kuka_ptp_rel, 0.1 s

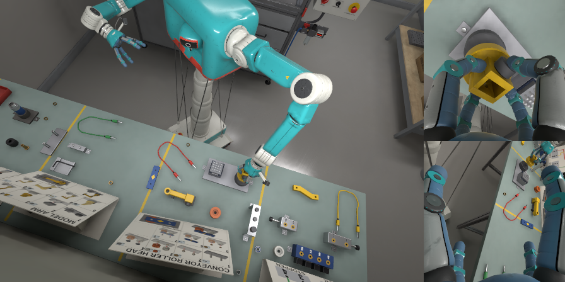R joints 41 42 -30 108 114 -84 34, 343 -96 322, -41 76 -51, 89 46 -3, 126, tips 0 -73 123, 72 0 123, 0 72 123, -72 0 123. L joints -15 113 -48 105 121 -18 -162, 199 627 118, 15 -2 -99, 78 62 10, 42, tips 0 28 122, 22 0 123, 0 -27 123, -23 0 123. Torso joints 615. Base. Camera 570 720 1080, -32 -30 -90, -81 59 9

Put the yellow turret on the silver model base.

L: PTP_REL {A1 0.42, A2 -0.97, A3 -0.19, A4 -1.10, A5 1.30, A6 -0.91, A7 -2.25}
L: GRIP(27.3)
